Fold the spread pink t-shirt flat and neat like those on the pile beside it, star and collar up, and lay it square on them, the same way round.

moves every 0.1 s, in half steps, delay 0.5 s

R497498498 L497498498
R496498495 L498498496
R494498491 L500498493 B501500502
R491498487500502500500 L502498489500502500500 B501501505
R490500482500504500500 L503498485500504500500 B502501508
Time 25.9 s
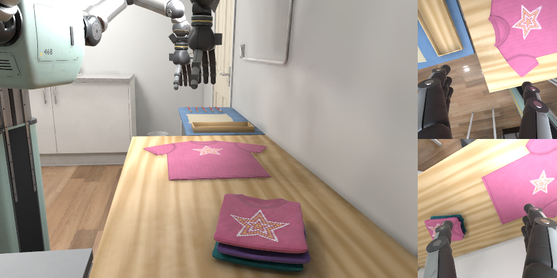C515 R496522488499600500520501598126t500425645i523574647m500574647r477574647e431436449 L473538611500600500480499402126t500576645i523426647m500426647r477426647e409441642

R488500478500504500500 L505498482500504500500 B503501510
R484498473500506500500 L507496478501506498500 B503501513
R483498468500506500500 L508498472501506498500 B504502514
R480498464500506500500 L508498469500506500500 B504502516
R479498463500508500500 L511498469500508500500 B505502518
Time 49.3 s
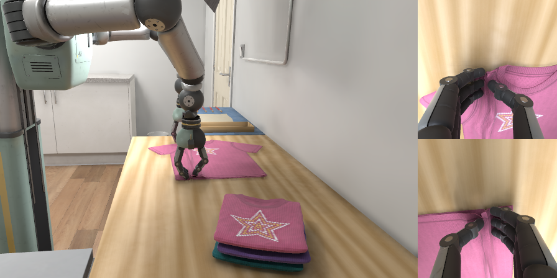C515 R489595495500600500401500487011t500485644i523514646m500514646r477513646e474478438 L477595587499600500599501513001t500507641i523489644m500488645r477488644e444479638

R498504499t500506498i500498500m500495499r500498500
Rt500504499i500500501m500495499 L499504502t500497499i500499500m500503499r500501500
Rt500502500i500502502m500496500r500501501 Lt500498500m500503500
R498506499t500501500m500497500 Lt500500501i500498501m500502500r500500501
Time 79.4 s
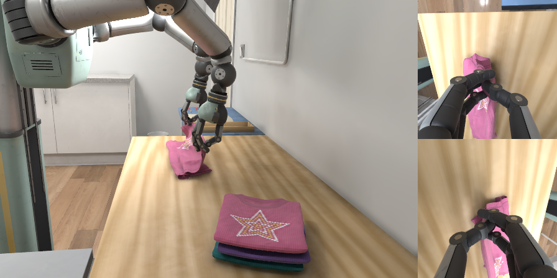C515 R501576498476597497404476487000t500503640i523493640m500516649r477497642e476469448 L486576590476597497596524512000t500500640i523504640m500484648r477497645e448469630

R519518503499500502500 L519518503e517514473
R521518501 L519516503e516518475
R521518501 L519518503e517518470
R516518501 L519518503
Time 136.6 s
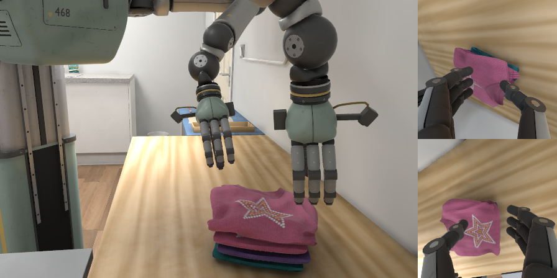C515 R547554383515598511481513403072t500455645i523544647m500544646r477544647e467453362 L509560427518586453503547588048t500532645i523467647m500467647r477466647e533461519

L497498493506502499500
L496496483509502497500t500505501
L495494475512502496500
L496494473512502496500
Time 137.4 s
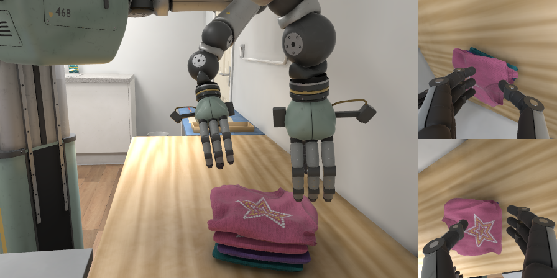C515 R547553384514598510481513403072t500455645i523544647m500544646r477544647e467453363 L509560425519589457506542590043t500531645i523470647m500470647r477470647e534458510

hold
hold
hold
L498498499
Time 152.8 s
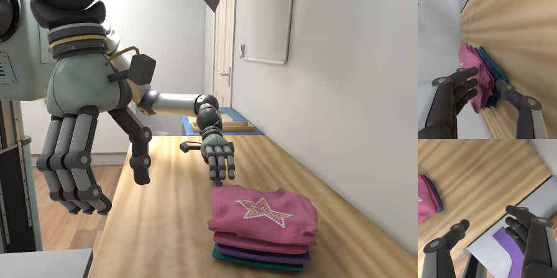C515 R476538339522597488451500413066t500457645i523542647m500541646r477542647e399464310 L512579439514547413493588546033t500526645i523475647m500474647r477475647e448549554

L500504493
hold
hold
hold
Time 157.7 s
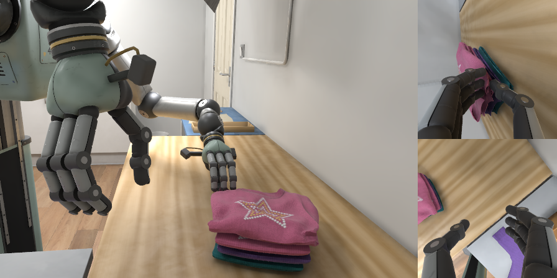C515 R476538339522597488452500413066t500457645i523542647m500541646r477542647e399464310 L512581437514547413493588546005t500512643i523489646m500488646r477490645e448550551

L492462523t500495498i500503499m500505499r500503499
L492456523t500495498
L490456522t500494498
L490456522i500502500m500506498r500502500
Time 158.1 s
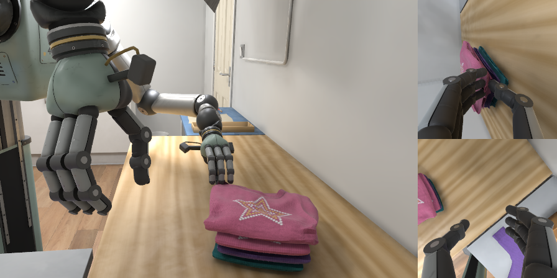C515 R476538339522597488452500413066t500457645i523542647m500541647r477542647e399464310 L511578442514547413493588546002t500510643i523491646m500489646r477491645e446548557

L491460521t500494498
L494476513t500493497m500507498r500502500
Li500502500m500508498
L497498501t500492496i500502499r500502499
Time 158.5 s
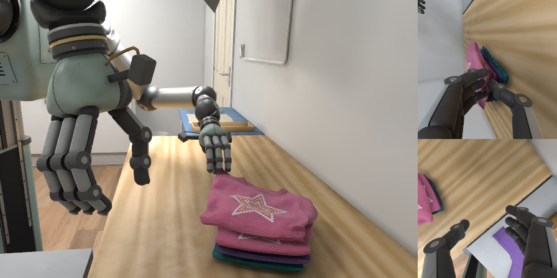C515 R476538339522597488451500413066t500457645i523542647m500541647r477542647e399464310 L509571447514547413493588546001t500508642i523494645m500489646r477494644e446544562

Li500502499m500509497
Lt500491496i500502499
Lm500510497r500501500
Lt500491496
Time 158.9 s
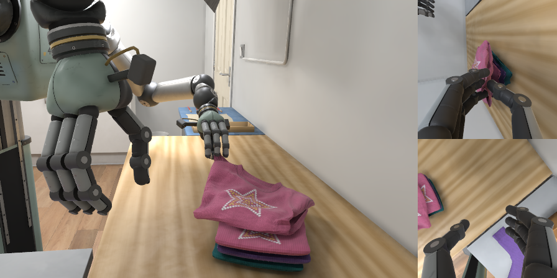C515 R476538339522597488452500413066t500457645i523542647m500541646r477542647e399464310 L508564450514547413493588546001t500507643i523495645m500489647r477496644e446542564

Lt500490495i500501500m500511496r500502500
hold
L499496502t500490495i500502500
L498482503502500501500t500489495m500512496r500501500
L498464503504500500500r500501499
L498456503504500500500t500488494i500501499m500513495r500502499
L498454503504500500500t500488494i500502499m500514495
L497454505504500500500
L497454505504500500500t500487494r500501500
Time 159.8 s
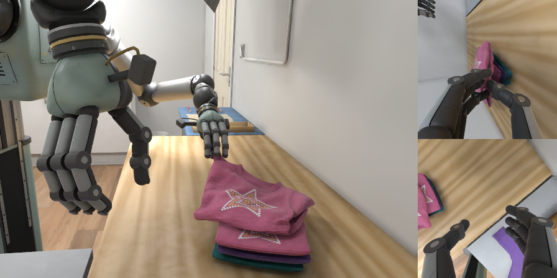C515 R476538339522597488452500413066t500457645i523542647m500541646r477542647e399464310 L508564450513547413493588546000t500506643i523499644m500488647r477499644e446541565

L498456503504500500500t500487493m500515494r500501500
L498454503504500500500i500501500r500502500
L496454502504500500500t500486493m500516494
L496454502503500502500
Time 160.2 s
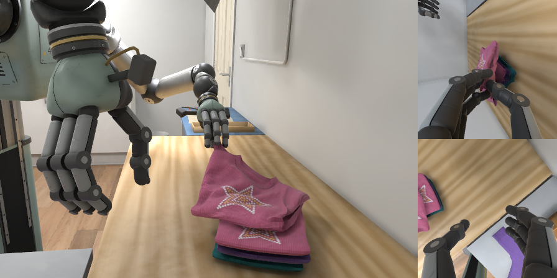C515 R476538339522597488451500413066t500457645i523542647m500541646r477542647e399464310 L508553451513550415493586550000t500506643i523501643m500488648r477501643e451538565

L498454503503500502500i500501500
L498454503504500500500t500486492m500517494
L498454503504500500500r500501500e530466498
L496458502504500500500i500501500e527460506
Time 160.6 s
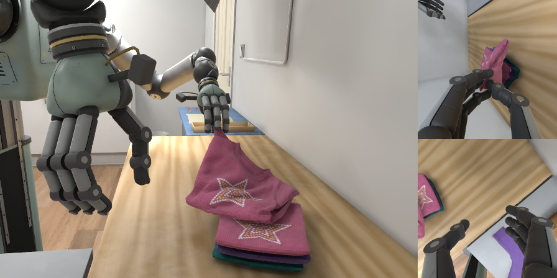C515 R476538339522597488451500413066t500457645i523542647m500541646r477542647e399464310 L508545451513553416492585552000t500505643i523502643m500487648r477502643e456533565

L496472502e519468507
L498488503
hold
L499498502500500500500
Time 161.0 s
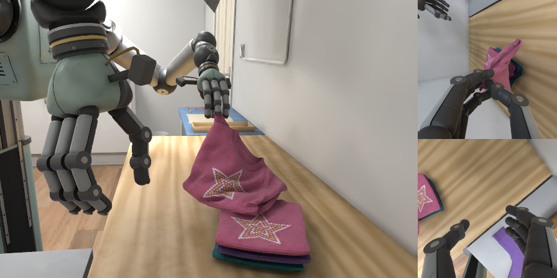C515 R476538339522597488451500413066t500457645i523542647m500541647r477542647e399464310 L508535452513556418491583555000t500505643i523503643m500487648r477503643e462527565

hold
hold
L496500502
hold
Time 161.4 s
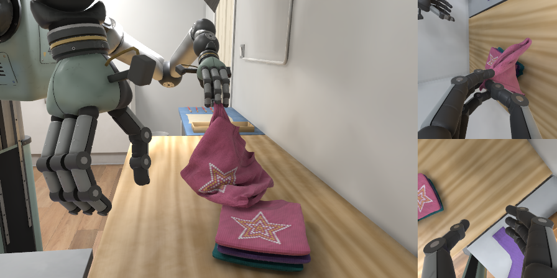C515 R476538339522597488452500413066t500457645i523542647m500541646r477542647e399464310 L508531452513557419491582557000t500504643i523503643m500487648r477504643e465523566

hold
L499498502
hold
hold
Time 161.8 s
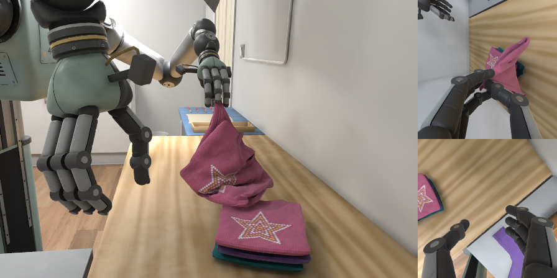C515 R476538339522597488452500413066t500457645i523542647m500541646r477542647e399464310 L508531452513557419491582557000t500504643i523504643m500487648r477504643e465523566

hold
hold
hold
hold
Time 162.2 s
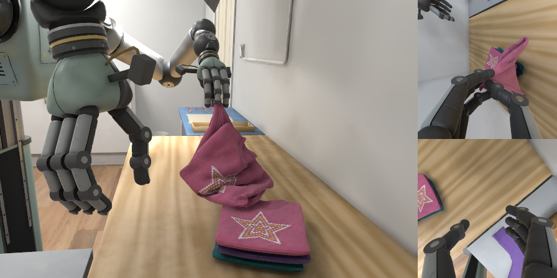C515 R476538339522597488452500413066t500457645i523542647m500541646r477542647e399464310 L508531452513557419491582557000t500504643i523504643m500487648r477504643e465523566

hold
hold
hold
hold
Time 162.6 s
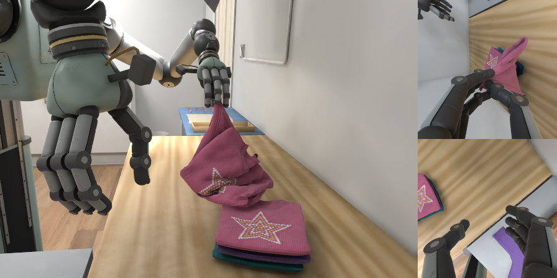C515 R476538339522597488452500413066t500457645i523542647m500541646r477542647e399464310 L508531452513557419491582557000t500504643i523504643m500487648r477504643e465523566

hold
hold
hold
hold
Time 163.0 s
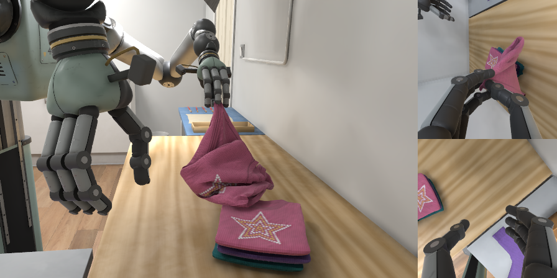C515 R476538339522597488452500413066t500457645i523542647m500541646r477542647e399464310 L508531452513557419491582557000t500504643i523504643m500487648r477504643e465523566

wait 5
B500500502
B499501510
B498502522
B497504535
B496505546
B495506556
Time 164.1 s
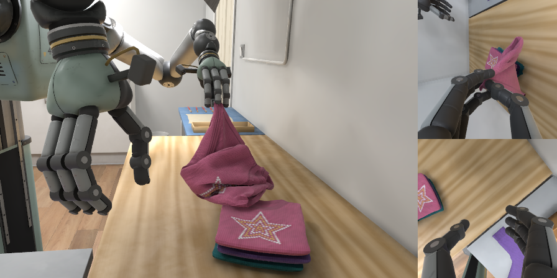C515 R476538339522597488452500413066t500457645i523542647m500541646r477542647e399464310 L508531452513557419491582557000t500504643i523504643m500487648r477504643e464523566

B495507563
B494507569
B493507573
R497498501 B493508576
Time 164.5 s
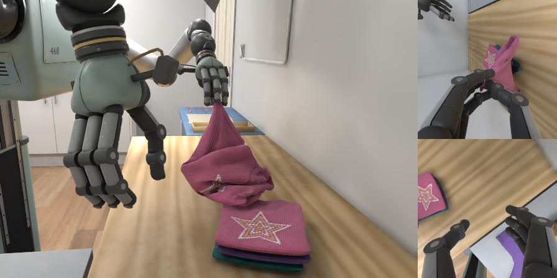C515 R486538350524597490461500408066t500457645i523542647m500541646r477542647e412464314 L506531466521557421485582556000t500504643i523504643m500487648r477504643e452523575

B494508576
B494507574
B494507570
B494507563
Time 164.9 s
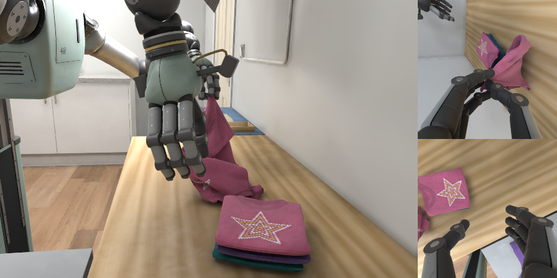C515 R501538373525597494478500403066t500457645i523542647m500541646r477542647e439464326 L501531490535557426476582552000t500504643i523504643m500487649r477504643e424523589

Lm500518493 B495506555
B496504545
B497503535
B498502523
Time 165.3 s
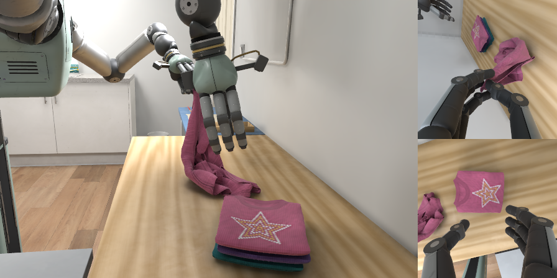C515 R514538406525597500500500400066t500457645i523542647m500541647r477542647e464464345 L487531520551557435465582545000t500504643i523504643m500486649r477504643e390523598

B499501510
hold
hold
B500500500
